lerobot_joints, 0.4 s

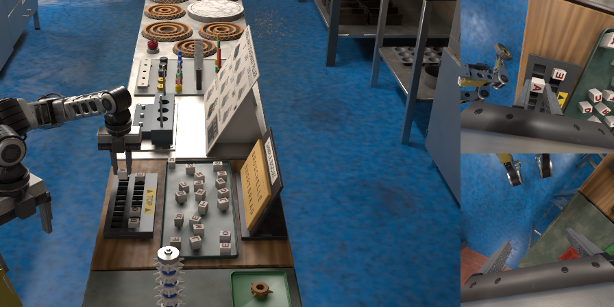R joints 112 14 -88 89 -68 98 -103, 404 -2 230, 0 0 -100, 0 100 0, 110. L joints -53 47 73 132 78 -115 -49, 164 472 68, 0 1 -100, 76 66 1, 25. Torso joints 325. Base. Camera 1329 -547 1020, -53 68 -51, 78 62 2
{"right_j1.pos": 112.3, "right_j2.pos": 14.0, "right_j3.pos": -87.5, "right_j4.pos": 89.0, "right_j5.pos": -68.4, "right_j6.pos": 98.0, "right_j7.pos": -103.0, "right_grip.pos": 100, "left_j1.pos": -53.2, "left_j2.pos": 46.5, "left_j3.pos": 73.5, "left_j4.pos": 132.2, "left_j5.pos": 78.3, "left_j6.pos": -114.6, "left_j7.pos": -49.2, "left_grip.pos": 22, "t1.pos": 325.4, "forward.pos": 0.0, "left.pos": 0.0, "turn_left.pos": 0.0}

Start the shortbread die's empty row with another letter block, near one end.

{"right_j1.pos": 112.3, "right_j2.pos": 14.0, "right_j3.pos": -87.5, "right_j4.pos": 89.0, "right_j5.pos": -68.3, "right_j6.pos": 98.0, "right_j7.pos": -103.0, "right_grip.pos": 100, "left_j1.pos": -53.6, "left_j2.pos": 45.2, "left_j3.pos": 71.0, "left_j4.pos": 132.1, "left_j5.pos": 75.9, "left_j6.pos": -112.3, "left_j7.pos": -49.8, "left_grip.pos": 0, "t1.pos": 325.4, "forward.pos": -0.3, "left.pos": 0.0, "turn_left.pos": 0.0}
